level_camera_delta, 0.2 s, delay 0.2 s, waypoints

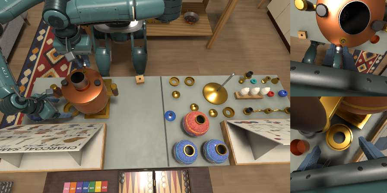R -371 678 266, 30 90 31, 73 0 -69, 94. L -224 482 372, 1 100 -1, -100 1 -3, 19. Base. Camera 770, 2 90 44, 100 -2 0

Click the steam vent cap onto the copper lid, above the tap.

R501500501499499501500 L495510495500501500482 B500500500
